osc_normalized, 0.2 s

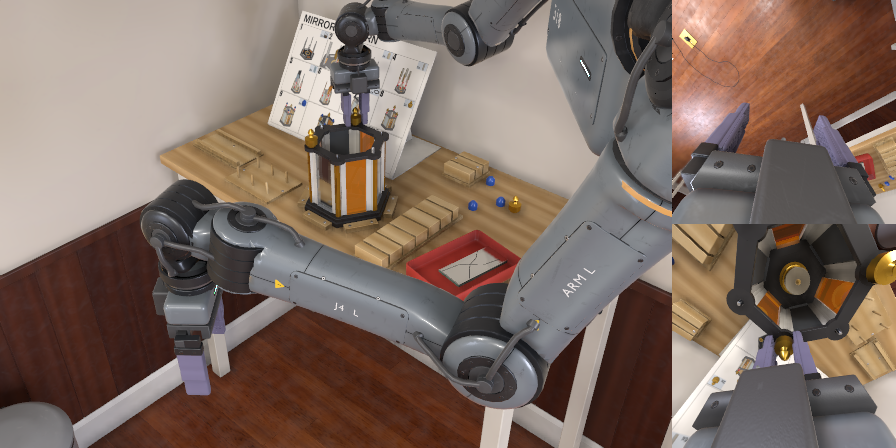R 330 -710 174, 0 0 -100, 97 26 0, 26. L 496 63 246, 0 0 -100, 0 -100 0, 94. Base. Camera 281 712 917, 6 -81 -58, -100 -5 -3

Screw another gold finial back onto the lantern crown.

[0.000, 0.000, 0.000, 0.000, 0.000, -0.491, 0.50, 0.000, 0.000, 0.000, 0.000, 0.000, 0.000, -1.00, 0.000, 0.000, 0.000]
